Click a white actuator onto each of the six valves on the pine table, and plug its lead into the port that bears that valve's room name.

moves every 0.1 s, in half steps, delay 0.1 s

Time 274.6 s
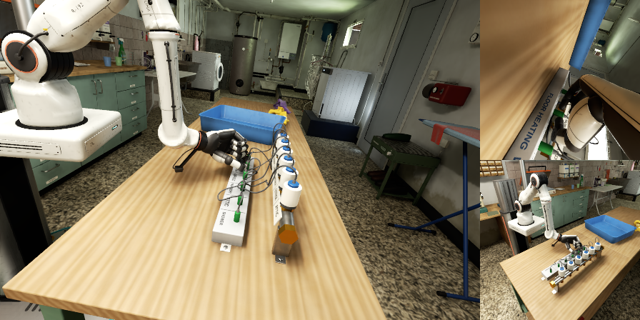C525 R520593442591537482519502598016t523540654i524593656m510561597r486560584l469558576e437462420

R481492503m499501506r500501505
R463482506r500501505l501500502
R458458508m500500502
R466436504l501500502
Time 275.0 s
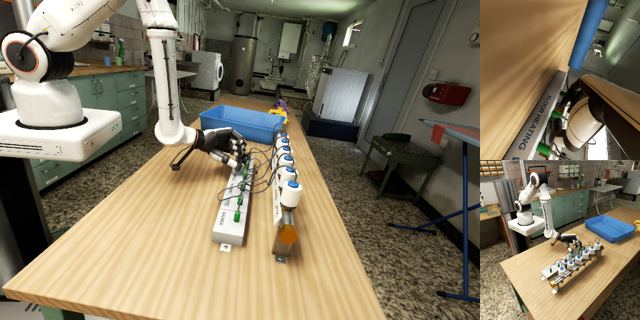C525 R516591443591537482519502598016t524540654i525593656m508562604r486559591l469557580e435460420

R476418503r500499502l500500502
R487410501l500500502
R493410501l500500502
R494418500l501499502
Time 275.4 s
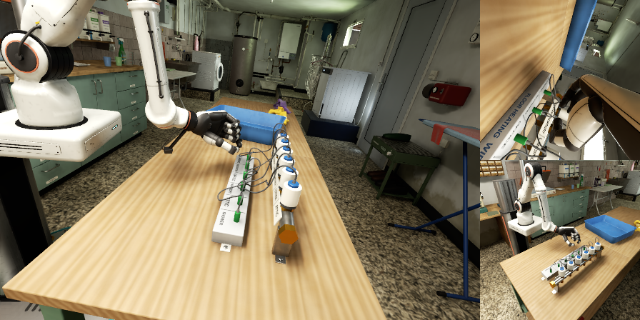C525 R511573444591537482519502598015t524540654i525593656m509561605r486557594l469556583e415442420

R494438500
R496456498
R499474499
hold
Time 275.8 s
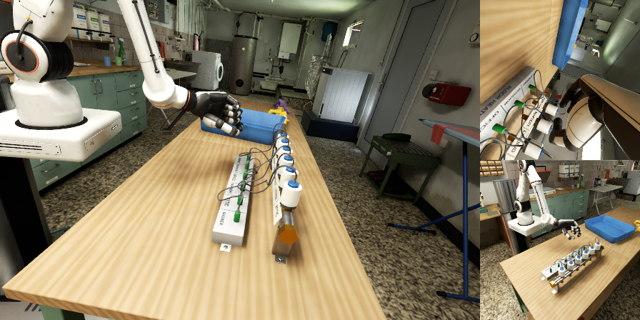C525 R510561444591537482519503598015t524540654i525593656m509561605r486557594l470555585e405437420

hold
hold
hold
hold
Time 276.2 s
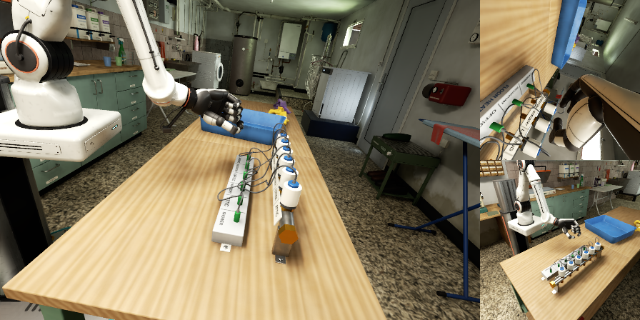C525 R510560444591537482519502598015t524540654i525593656m509561605r486557594l470555585e404437419

hold
hold
hold
hold
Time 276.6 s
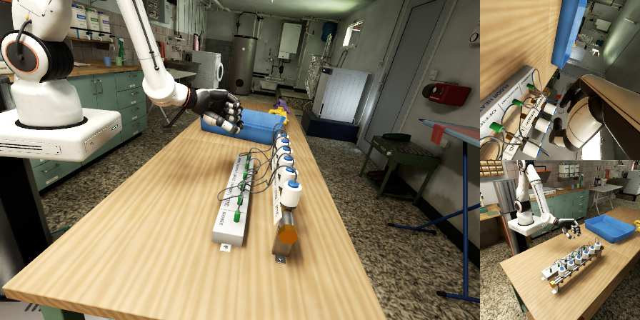C525 R510560444591537482519502598015t524540654i525593656m509561605r486557594l470555585e404437419

hold
hold
hold
hold
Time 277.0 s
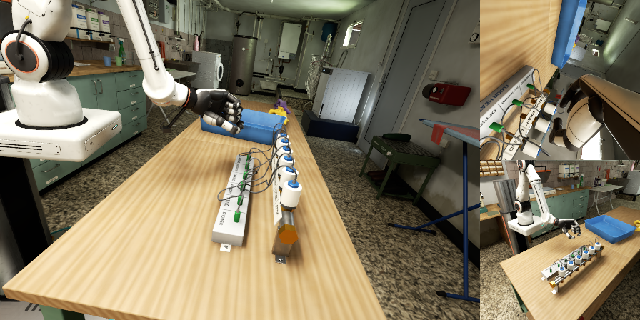C525 R510560444591537482519502598015t524540654i525593656m509561605r486557594l470555585e404437419

done
